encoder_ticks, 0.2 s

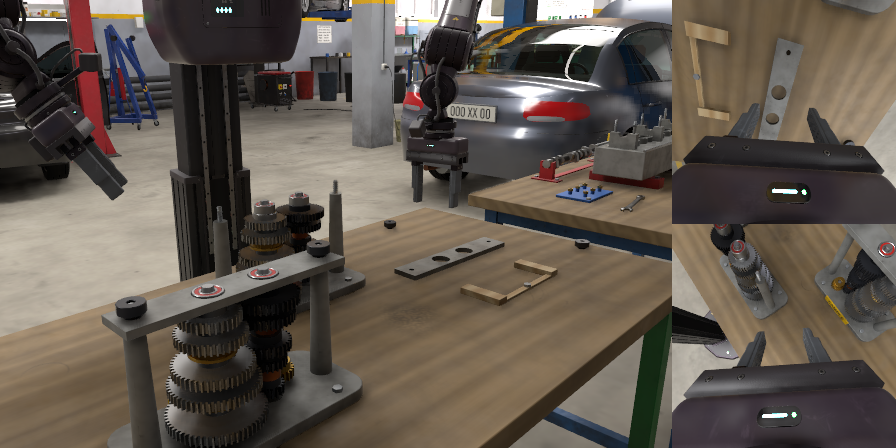R joints 73 93 -90 111 -52 22 -141, 406 -330 246, 18 54 -82, 95 -31 0, 53. L joints 92 60 -124 111 -57 -11 -113, 391 272 135, 2 -2 -100, -95 -32 -2, 69. Torso joints 853. Base. Camera 1292 -513 439, -82 50 -29, 53 85 -1
2878,3101,1021,3309,1453,2302,439,53,3090,2730,636,3317,1402,1923,759,69,853,0,0,2048

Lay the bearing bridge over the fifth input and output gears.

2876,3100,1019,3307,1456,2302,439,53,3002,2726,647,3227,1454,1915,621,69,854,0,0,2048
